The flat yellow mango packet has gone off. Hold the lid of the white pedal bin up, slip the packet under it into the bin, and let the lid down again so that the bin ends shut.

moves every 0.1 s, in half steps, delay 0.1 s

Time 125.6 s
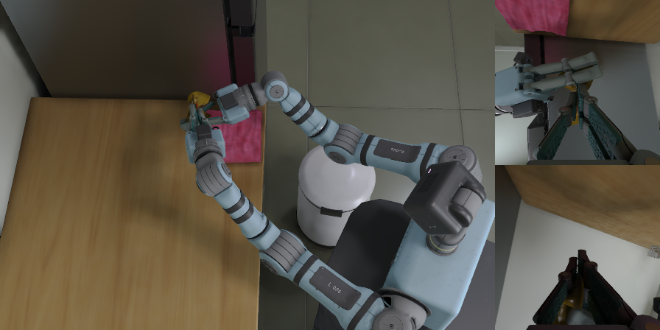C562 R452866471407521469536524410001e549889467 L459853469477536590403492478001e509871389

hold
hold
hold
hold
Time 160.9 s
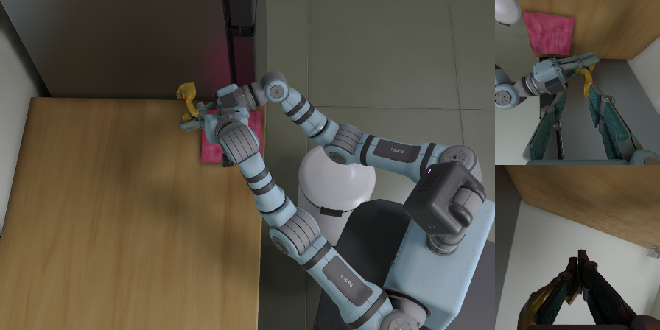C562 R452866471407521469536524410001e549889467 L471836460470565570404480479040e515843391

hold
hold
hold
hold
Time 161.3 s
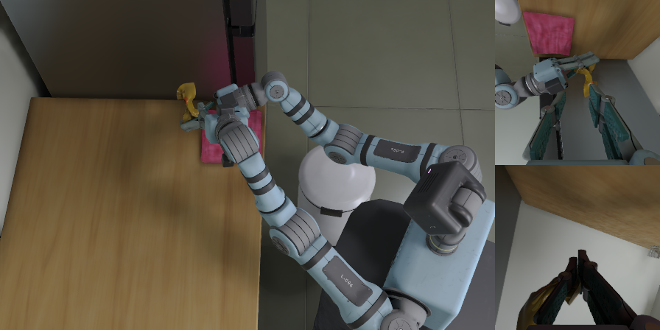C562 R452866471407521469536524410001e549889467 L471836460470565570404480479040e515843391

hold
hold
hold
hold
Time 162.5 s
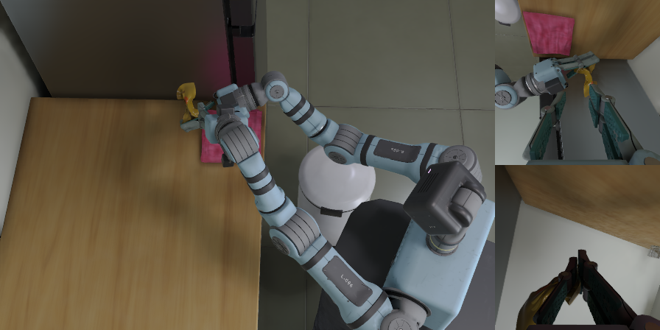C562 R452866471407521469536524410001e549889467 L471836460470565570404480479040e515843391

hold
hold
hold
hold
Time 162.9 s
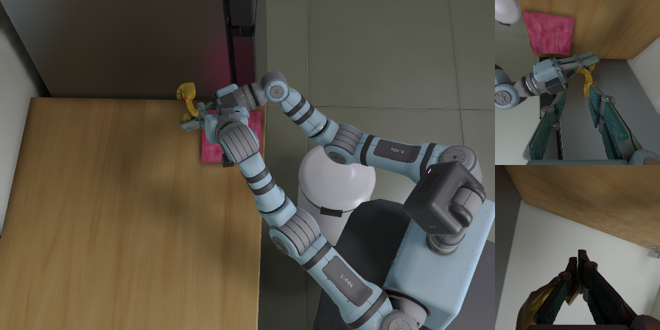C562 R452866471407521469536524410001e549889467 L471836460470565570404480479040e515843391

hold
hold
hold
hold
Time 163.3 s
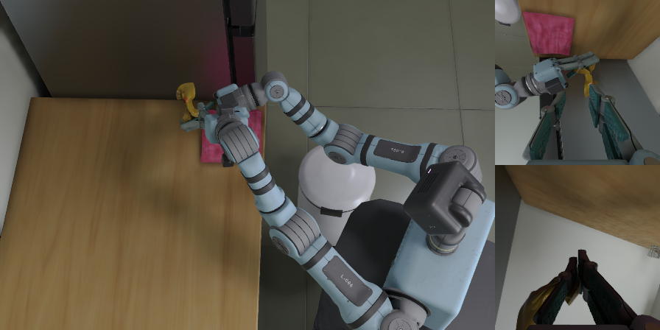C562 R452866471407521469536524410001e549889467 L471836460470565570404480479040e515843391

hold
hold
hold
hold
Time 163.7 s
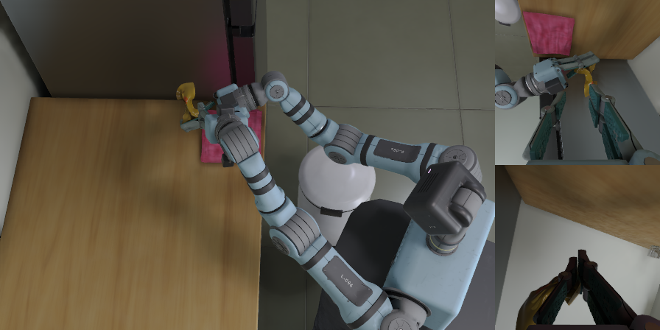C562 R452866471407521469536524410001e549889467 L471836460470565570404480479040e515843391

hold
hold
hold
hold
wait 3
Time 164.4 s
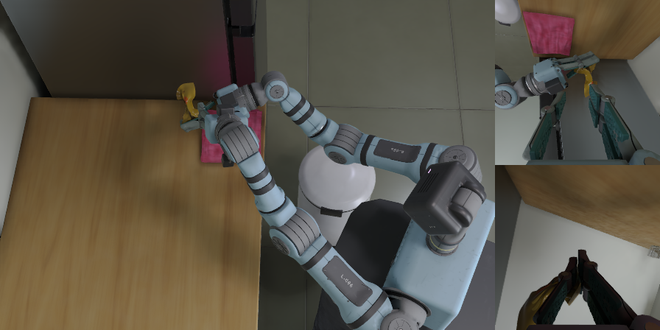C562 R452866471407521469536524410001e549889467 L471836460470565570404480479040e515843391

hold
hold
hold
hold
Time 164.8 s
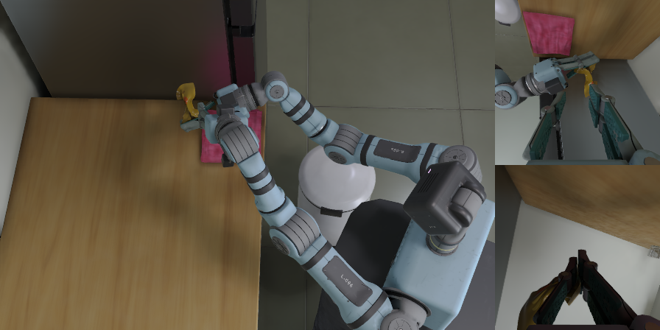C562 R452866471407521469536524410001e549889467 L471836460470565570404480479040e515843391

hold
R515504507489504498500
R529510514477508495500
R536514516471508494500 L502498499
R541514513468506493500
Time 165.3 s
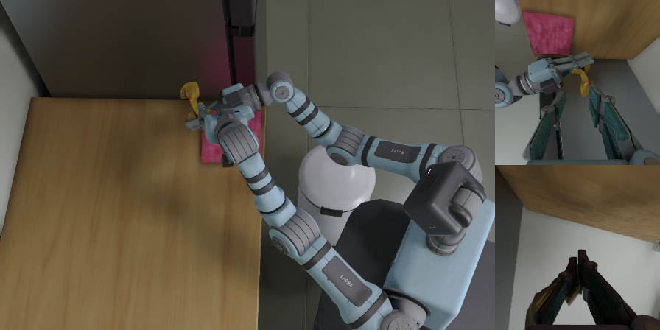C562 R456867472407520470533514406001e551893468 L471836460471565570404480479040e515843391

R564518504471500494500
R589522494477496495500
R604526485484490499500
R609528477494486502500
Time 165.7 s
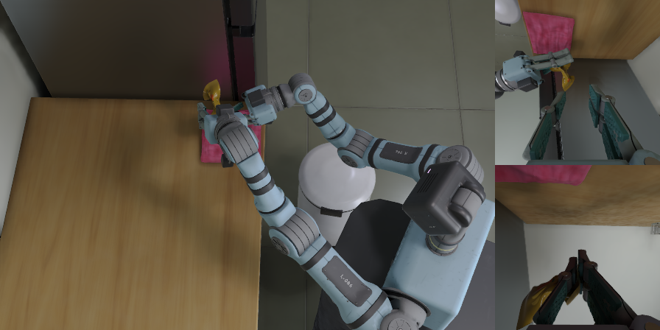C562 R472871473407517468531494405001e560904472 L471836460471565570404480479040e515843391

R608538473500484507500
R603546469501484512500
R599554470503486515500
R594560470503490515500
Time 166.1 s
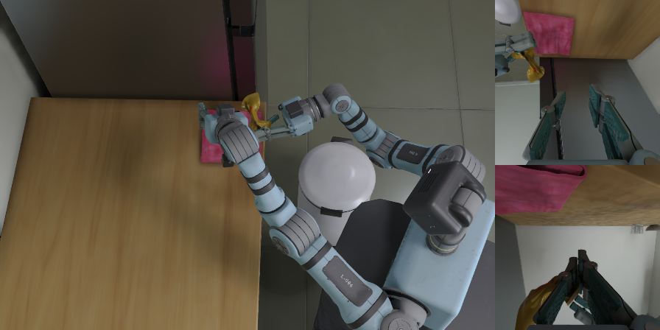C562 R495880467409511461539496408001e581918478 L471836460471565570404480479040e515843391

R586566473503494515500
R581570480505498514500
R571580494508508511500
R563588509511518509500
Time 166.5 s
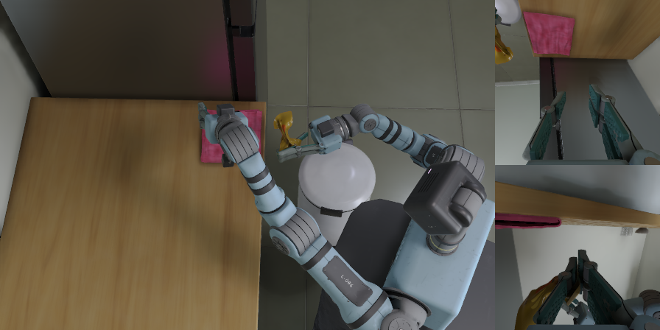C562 R513894463408503460540504408001e611926480 L471836460471565570404480479040e515843391

R556588524514528510500
R553586536514536510500
R553578551510542508500
R556568566505550507500
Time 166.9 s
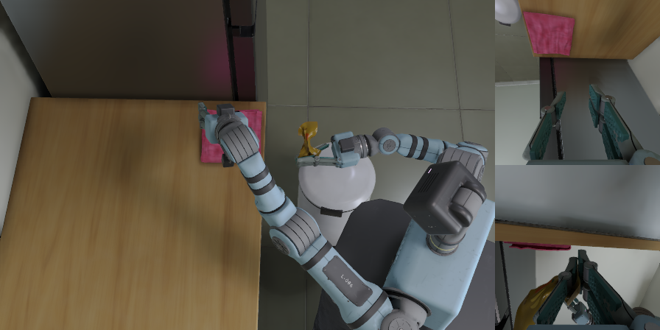C562 R525912469402498481519515403001e637925474 L471836460471565570404480479040e515843391

R558544586496556512500
R561524597494560516500
R563532585513554508500
R564546567535546495500
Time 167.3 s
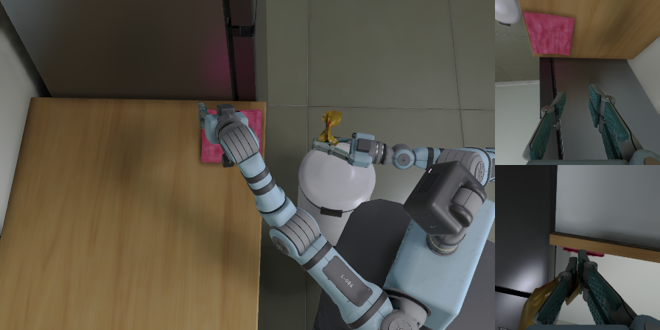C562 R537920487402490519480514403001e651920468 L471836460471565570404480479040e515843391

R563554548551536481500
R561560538561530472500
R558564530563524465500
R557566526566518461500
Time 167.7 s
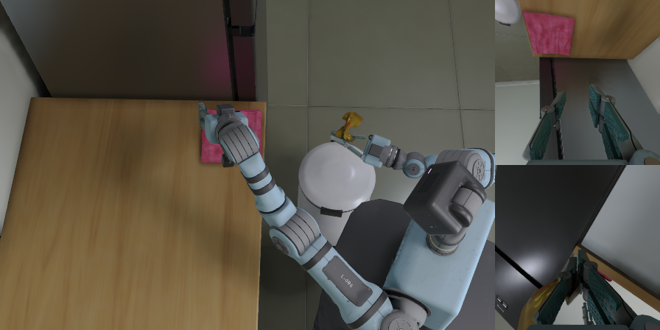C562 R550931496408492538464552423001e658917463 L471836460471565570404480479040e515843391

R559568522568514457500
R560568519570512453500
R559570517570508450500
R558570516567504450500
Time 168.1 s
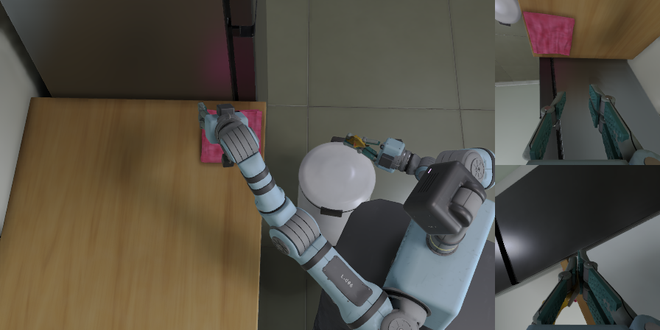C562 R562945501410500544482591462001e663914461 L471836460471565570404480479040e515843391

R559572515568500447500
R559570515567498446500
R564572514567496443500
R564572514566494441500
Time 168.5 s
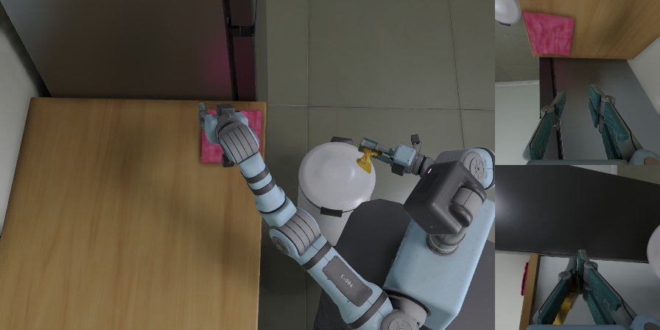C562 R575960504412512546519597512001e665912460 L471836460471565570404480479040e515843391

R562572512562490442500
R562570512560488443500
R562568512556486444500
R561568511555484442500
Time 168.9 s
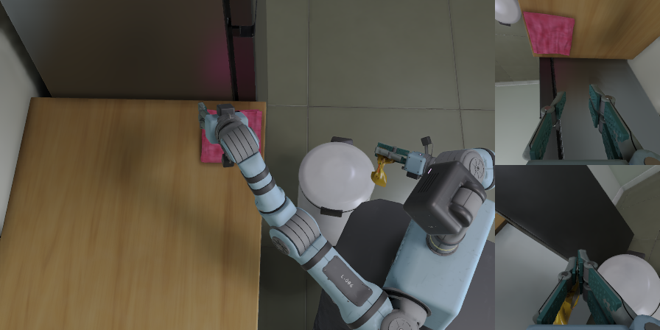C562 R588974507416525548551567554001e666911459 L471836460471565570404480479040e515843391

R559562510547484445500
R552554508538486454500
R541542506528488463500
R528528505519492475500
